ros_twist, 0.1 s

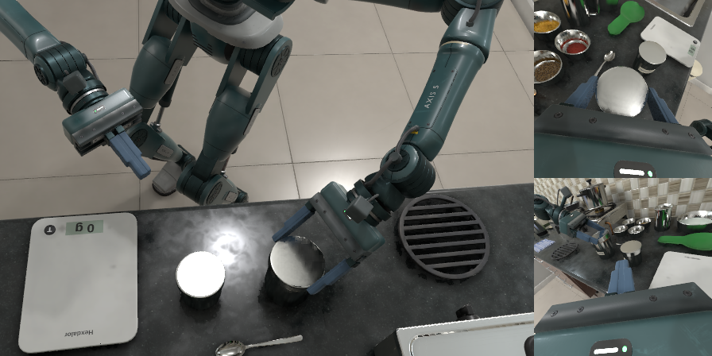R 444 267 143, 17 95 -25, 99 -17 0, 0. L 393 537 103, 74 -27 -62, -35 -94 -1, 85. Camera 693 607 787, -48 -24 -84, -60 79 11

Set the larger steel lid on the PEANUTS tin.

right_twist: {linear: {x: 0.000, y: 0.000, z: 0.000}, angular: {x: 0.00, y: 0.00, z: 0.00}}
right_gripper: {position: 0.000}
left_twist: {linear: {x: 0.008, y: -0.003, z: -0.008}, angular: {x: 0.02, y: 0.24, z: 0.00}}
left_gripper: {position: 0.071}
